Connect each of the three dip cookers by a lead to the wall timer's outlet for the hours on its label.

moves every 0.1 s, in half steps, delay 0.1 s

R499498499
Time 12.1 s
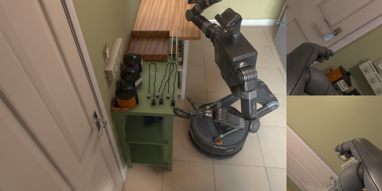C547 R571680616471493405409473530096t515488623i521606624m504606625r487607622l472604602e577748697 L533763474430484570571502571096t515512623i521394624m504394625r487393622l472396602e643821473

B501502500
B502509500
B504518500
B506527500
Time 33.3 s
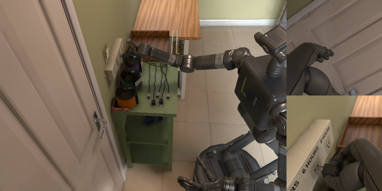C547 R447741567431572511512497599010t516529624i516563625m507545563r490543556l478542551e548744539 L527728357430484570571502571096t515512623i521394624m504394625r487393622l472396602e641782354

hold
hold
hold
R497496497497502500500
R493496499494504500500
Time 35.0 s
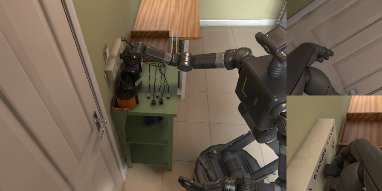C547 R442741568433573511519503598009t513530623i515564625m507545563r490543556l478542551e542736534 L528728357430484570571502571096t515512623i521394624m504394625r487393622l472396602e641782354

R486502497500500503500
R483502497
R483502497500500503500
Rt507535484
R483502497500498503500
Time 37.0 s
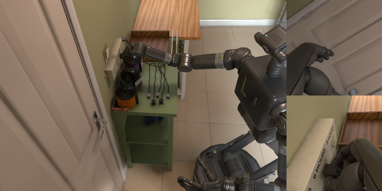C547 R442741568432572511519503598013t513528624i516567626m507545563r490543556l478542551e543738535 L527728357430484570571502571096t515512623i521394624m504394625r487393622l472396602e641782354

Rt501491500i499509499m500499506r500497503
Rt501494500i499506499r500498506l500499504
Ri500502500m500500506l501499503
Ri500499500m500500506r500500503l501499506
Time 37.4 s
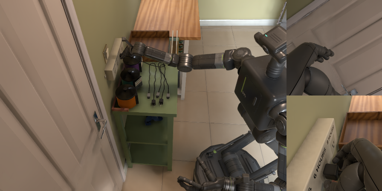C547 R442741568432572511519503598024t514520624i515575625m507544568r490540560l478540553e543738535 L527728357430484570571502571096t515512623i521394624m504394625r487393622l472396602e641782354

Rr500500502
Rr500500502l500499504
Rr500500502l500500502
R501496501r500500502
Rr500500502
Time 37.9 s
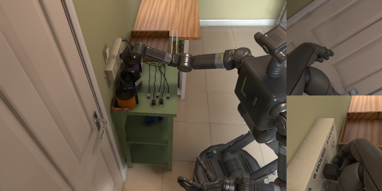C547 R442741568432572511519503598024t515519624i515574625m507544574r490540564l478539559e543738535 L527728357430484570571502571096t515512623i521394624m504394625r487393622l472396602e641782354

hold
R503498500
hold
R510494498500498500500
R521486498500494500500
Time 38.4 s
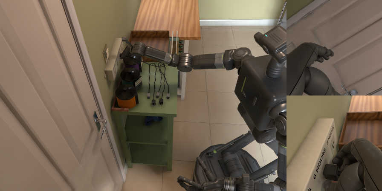C547 R442741568432572511519503598024t515519624i515574625m507544574r490540566l478539559e543738535 L527728357430484570571502571096t515512623i521394624m504394625r487393622l472396602e641782354

R544474498501486501500
R568460496501476501500e546542559
R580462492500466500500
R579474485500462500500t501508499i501493499m500500499r500500499l500500499
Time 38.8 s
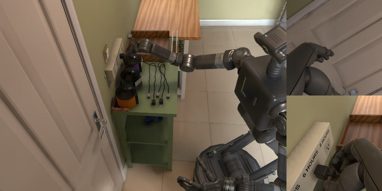C547 R451736567430572504508502600024t515520624i515574625m507544574r490540566l478539559e548743541 L527728357430484570571502571096t515512623i521394624m504394625r487393622l472396602e641782354

R568500476500458500500t501501500i500499500m500500501r500500501l500499500
R552522469500458500500t501506500i501495500m499500500r500501500
R539540465500458500500t501514497i501486497m500500497r500501498l501500498
R532548464500458500500t500502500i500498500m499500500r499500500l501500500
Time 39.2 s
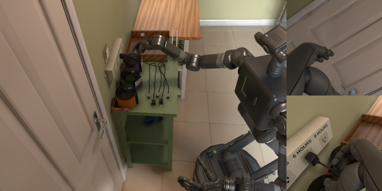C547 R463737562432572485481502598016t516525624i516569625m506543574r490541566l478539559e560752551 L527728357430484570571502571096t515512623i521394624m504394625r487393622l472396602e641782354

R529552464500458500500t499494501i499506501m500500501r500499501
R529552464500458500500
R529552461500458500500m500500501
R529552461501458501500
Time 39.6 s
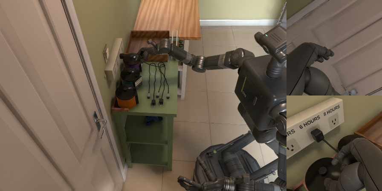C547 R469747555438572467455502589019t515523624i515571625m506544574r490540566l479539559e571760556 L527728357430484570571502571096t515512623i521394624m504394625r487393622l472396602e641782354

R528552463501458501500e557520522
R528552463500458500500e553516520
R528552463500456500500
R526552461500458500500
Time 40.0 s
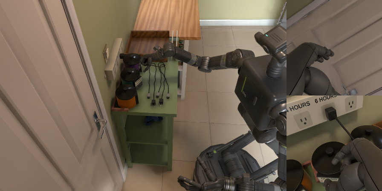C547 R475758547450572452432501573021t515522624i515571625m506543574r490540566l479539559e582765560 L527728357430484570571502571096t515512623i521394624m504394625r487393622l472396602e641782354

R525552463500458500500
R525552463500458500500
R525554463500458500500
R523554464501458501500
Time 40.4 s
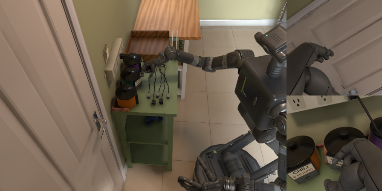C547 R481768539465572440414501551021t515522624i515571625m506543574r490540566l479539559e589767562 L527728357430484570571502571096t515512623i521394624m504394625r487393622l472396602e641782354

R519554469501458501500
R517556471501458501500
R512556479501460499500
R507556484501460499500
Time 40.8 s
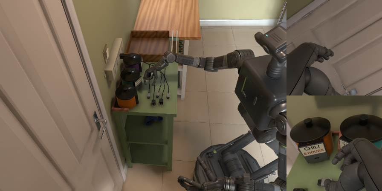C547 R485779533482572433403500526021t515522624i515571625m506543574r490540566l479539559e592768562 L527728357430484570571502571096t515512623i521394624m504394625r487393622l472396602e641782354

R503548491500466500500
R500534494501476501500
R500520497501486501500
hold
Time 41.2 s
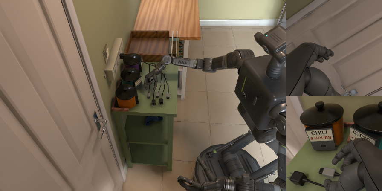C547 R486788531496572431400500506021t515522624i515571625m506543574r490540566l479539559e589768561 L527728357430484570571502571096t515512623i521394624m504394625r487393622l472396602e641782355

R500502500500498500500
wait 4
R499498499
hold
R497500497
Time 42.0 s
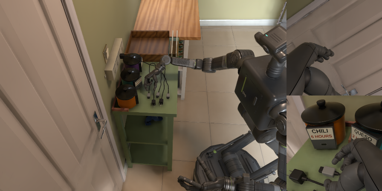C547 R486788531497572431400500504021t515522624i515571625m506543574r490540566l479539559e588768560 L527728357430484570571502571096t515512623i521394624m504394625r487393622l472396602e641782355

R499500499
hold
hold
R494508494
R486520489
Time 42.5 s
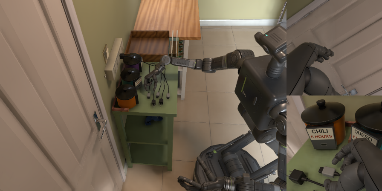C547 R486788531497572431400500504021t515522624i515571625m506543574r490540566l479539559e588768560 L527728357430484570571502571096t515512623i521394624m504394625r487393622l472396602e641782355

R483532483
R486536483500502500500
R491532486
R496524490
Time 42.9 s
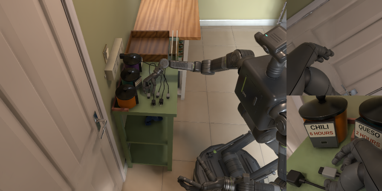C547 R483795529497572431400500504021t515522624i515571625m506543574r490540566l479539559e586770557 L527728357430484570571502571096t515512623i521394624m504394625r487393622l472396602e641782355

R499512496
hold
hold
Rt501503500i500498500
Rt501505500i500496500
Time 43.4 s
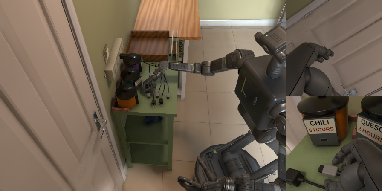C547 R483797528497572431400500505020t515522624i515571625m506543574r490540566l479539559e586771556 L527728357430484570571502571096t515512623i521394624m504394625r487393622l472396602e641782355

Rt500505500
Rt500504500i500496500
Rt500503500i500496500
Rt500503500i500496500
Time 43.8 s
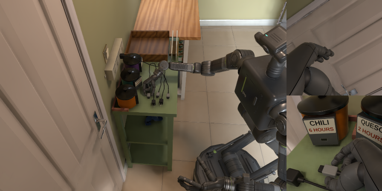C547 R483797528497572431400500505013t515527624i516567625m506543574r490540566l479539559e586771556 L527728357430484570571502571096t515512623i521394624m504394625r487393622l472396602e641782355

Rt500503500i500496500
Rt500504500i500495500
Rt499500500i500499500
Rt500505498i500495498m500500499r500501499
Rt501510497i501490496m500500497r500500497l500500498
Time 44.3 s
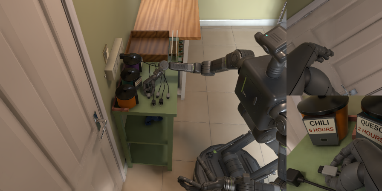C547 R483797528497572431400500505009t515529625i516564626m506543574r490540566l479539559e586771556 L527728357430484570571502571096t515512623i521394624m504394625r487393622l472396602e641782355

Rt501512496i501488496l501500497
Rm500500497r500500497
Rt501512497m500500497r500500497l501501497
Ri502489497m500500497r500500497
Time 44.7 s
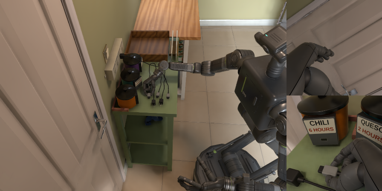C547 R483797528497572431400500505008t515530624i515563625m506544571r490540563l479539557e586771556 L527728357430484570571502571096t515512623i521394624m504394625r487393622l472396602e641782355

Rm500500497r500500497l500500498
Rm500500497r500500497l500500498
hold
R500492500500502500500t501511497m500500497r500501498l500501498
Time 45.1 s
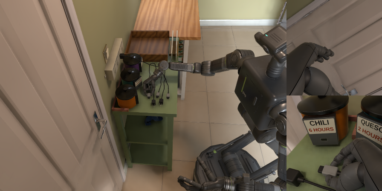C547 R483797528497572431400500505007t515531624i516563625m506544567r490540559l479539554e586771556 L527728357430484570571502571096t515512623i521394624m504394625r487393622l472396602e641782355

R501478501501508499500
R503454508501516499500
R504430515500526500500m500501498r499501499l500501499
R507420527500534500500
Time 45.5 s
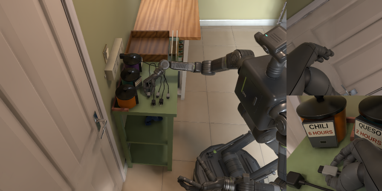C547 R483793529494573432400500510007t515531624i516563625m506544565r491541558l479540552e587770557 L527728357430484570571502571096t515512623i521394624m504394625r487393622l472396602e641782355

R511424541500538500500
R514440555501540499500r500501499l500501499
R515456565501542499500
R517468572501542499500
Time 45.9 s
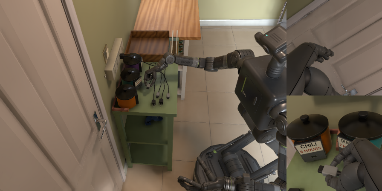C547 R484780536478573435406500533008t515531624i516563625m506545563r490542557l478541551e593768563 L527728357430484570571502571096t515512623i521394624m504394625r487393622l472396602e641782355

R518474576500542500500
R520478577500540500500
R520480580500540497500
R518482579501540499500
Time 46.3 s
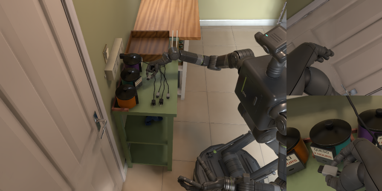C547 R487774551461573444418500558008t515531624i516563625m506545563r490542556l478542550e600768565 L527728357430484570571502571096t515512623i521394624m504394625r487393622l472396602e641782354

R517482578501542499500
R515488573501542499500
R512490571501542499500
R510496568501540499500
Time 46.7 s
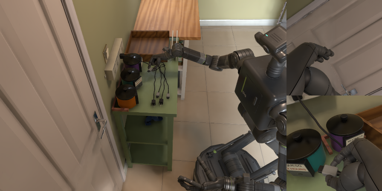C547 R490771567448574457437501578008t515531624i516563625m506545563r490542556l478542550e603769565 L528728357430484570571502571096t515512623i521394624m504394625r487393622l472396602e641782354

R507500568501542499500
R505506566501542499500
R504514562501542499500
R499522555501540499500
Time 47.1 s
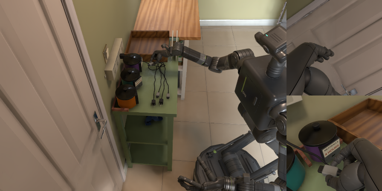C547 R491771581439574473460501592008t515531624i516563625m506545563r490542556l478542550e601770563 L528728357430484570571502571096t515512623i521394624m504394625r487393622l472396602e641782354

R497530550501540499500
R489540543501542499500
R485554530501542499500
R475560517501538499500e458516462
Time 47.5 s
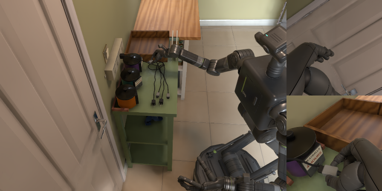C547 R490777592434575490486501599008t515531624i516563625m506545563r490542556l478542550e597773559 L528728357430484570571502571096t515512623i521394624m504394625r487393622l472396602e641782355

R466564506501532499500e456512462
R465552502503524500500
R470534499
R480514500500506500500
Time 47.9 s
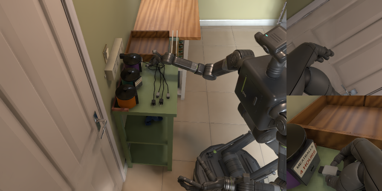C547 R485789595434575505508500600008t515531624i516563625m506545563r490542556l478542550e589776551 L527728357430484570571502571096t515512623i521394624m504394625r487393622l472396602e641782355

R492504500
R497500500
hold
hold
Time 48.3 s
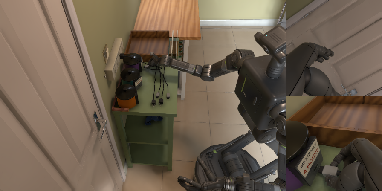C547 R482791595435575507511500599008t515531624i516563625m506545563r490542556l478542550e586775550 L527728357430484570571502571096t515512623i521394624m504394625r487393622l472396602e641782355

R500500500502500507500
R497500500503502514500
R496502501503502517500
R494500500503502514500
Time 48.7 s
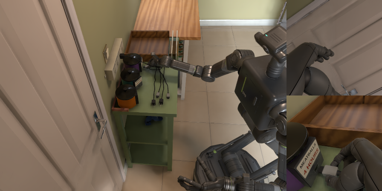C547 R482791595431572508512500599008t515531624i516563625m506545563r490542556l478542550e587776549 L527728357430484570571502571096t515512623i521394624m504394625r487393622l472396602e641782354

R494500500
R492500500
R490498502
R492498500
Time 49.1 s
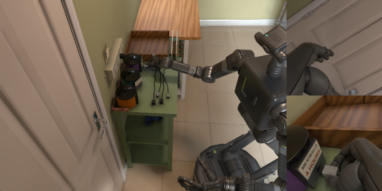C547 R480791595428568509512499599008t515531624i516563625m506545563r490542556l478542550e587777548 L527728357430484570571502571096t515512623i521394624m504394625r487393622l472396602e641782354

R493496499
hold
hold
R500500500
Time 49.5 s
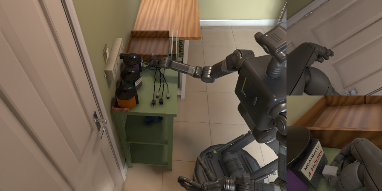C547 R479791595428568509512499599008t515531624i516563625m506545563r490542556l478542550e586777548 L527728357430484570571502571096t515512623i521394624m504394625r487393622l472396602e641782354

hold
R499500499497502500500t502518495i503482494r500501500l500500501
R496498499493506499500t502521493i503479492
R493498499490508496500i503479492
